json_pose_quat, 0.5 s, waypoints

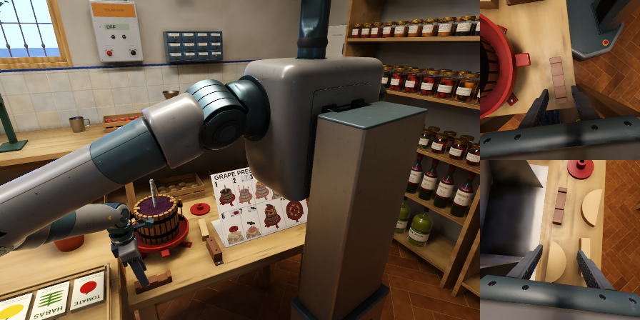R 562 -285 861, 7 33 -94, 98 -21 0, 81. L 349 387 820, -2 -17 -99, -99 15 0, 54. Base. Camera -385 484 1528, 76 -51 -40, -56 -83 -1
{"right": {"position": [0.562, -0.285, 0.861], "rotation": [0.108, -0.767, -0.618, -0.131], "gripper": 0.081}, "left": {"position": [0.349, 0.387, 0.820], "rotation": [0.064, 0.649, -0.755, 0.058], "gripper": 0.054}, "base": [0.000, 0.000, 0.000]}

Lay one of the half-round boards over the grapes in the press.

{"right": {"position": [0.543, -0.344, 0.821], "rotation": [0.116, -0.770, -0.610, -0.146]}}
